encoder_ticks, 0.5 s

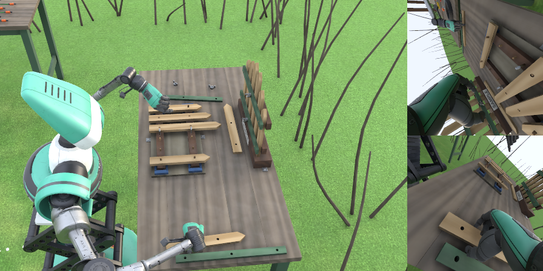R joints 93 70 -94 100 121 -65 -71, 457 -246 17, 0 0 -100, 0 100 0, 30, tips 15 16 124, 15 78 126, 6 44 74, -10 40 67, -21 39 59. L joints -12 51 52 140 83 -77 -77, 413 353 203, 77 30 -57, -23 96 18, 33, tips 15 -14 124, 15 -80 125, 6 -43 74, -10 -40 66, -21 -39 60. Torso joints 220. Base. Camera 397 -1059 1405, 9 70 -70, 99 -10 2
3101,2849,973,3186,3430,1313,1237,30,15,16,124,15,78,126,6,44,74,-10,40,67,-21,39,59,1910,2629,2639,3646,2995,1175,1169,33,15,-14,124,15,-80,125,6,-43,74,-10,-40,66,-21,-39,60,220,0,0,2048

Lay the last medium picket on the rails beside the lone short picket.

3114,2722,972,3012,3468,1264,1169,35,15,12,124,15,81,126,6,44,73,-10,40,67,-21,39,59,1911,2628,2640,3646,2996,1174,1169,33,14,-14,124,15,-79,125,6,-44,73,-10,-41,65,-21,-39,60,220,0,0,2048
